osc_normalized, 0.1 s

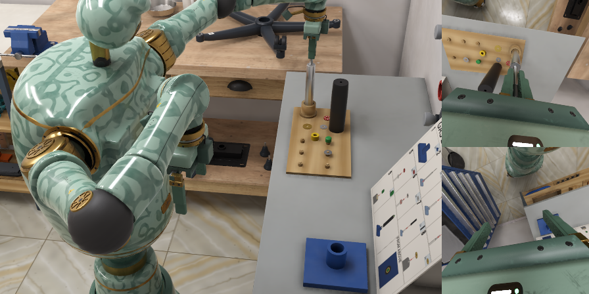R 282 -161 359, 0 0 -100, 0 100 0, 110. L 389 682 235, 0 0 -100, -2 100 0, 10. Base. Camera 610 -969 1099, -25 76 -60, 96 28 -4

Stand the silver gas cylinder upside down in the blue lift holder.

[0.000, 0.000, 0.000, 0.000, 0.000, 0.000, -1.00, -0.001, -0.002, 0.052, 0.000, 0.000, 0.000, 1.00, 0.000, 0.000, 0.000]
